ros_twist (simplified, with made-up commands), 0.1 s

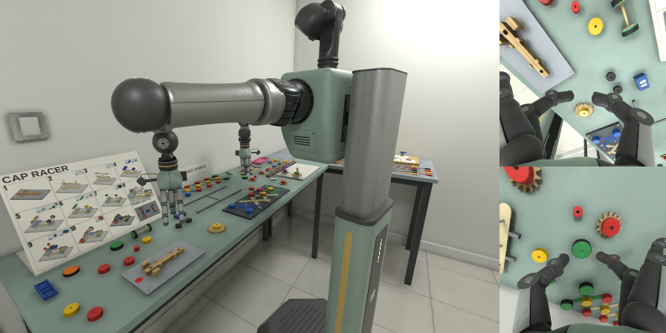R 654 -187 49, -2 3 -100, -81 59 4, 41, tips 0 -30 145, 23 101 131, 0 29 147, -23 101 131. L 345 438 112, 0 -1 -100, 90 -43 0, 24, tips 0 22 129, 23 -102 129, 0 -20 131, -23 -102 129. Base. Camera -343 751 460, 69 -67 -27, -70 -71 -1

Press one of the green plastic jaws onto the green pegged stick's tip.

right_twist: {linear: {x: 0.002, y: 0.005, z: -0.046}, angular: {x: 0.00, y: 0.00, z: 0.00}}
right_gripper: {position: 0.048}
right_thumb: {thumb_x: 0.000, thumb_y: -0.020, thumb_z: 0.000}
right_index: {index_x: 0.000, index_y: 0.000, index_z: 0.000}
right_middle: {middle_x: 0.000, middle_y: 0.020, middle_z: 0.000}
right_ring: {ring_x: 0.000, ring_y: 0.000, ring_z: 0.000}
left_twist: {linear: {x: 0.000, y: 0.000, z: 0.000}, angular: {x: 0.00, y: 0.00, z: 0.00}}
left_gripper: {position: 0.025}
left_thumb: {thumb_x: 0.000, thumb_y: 0.000, thumb_z: 0.000}
left_index: {index_x: 0.000, index_y: 0.000, index_z: 0.000}
left_middle: {middle_x: 0.000, middle_y: 0.000, middle_z: 0.000}
left_ring: {ring_x: 0.000, ring_y: 0.000, ring_z: 0.000}
cmd_vel: {linear: {x: 0.000, y: 0.000}, angular: {z: 0.00}}
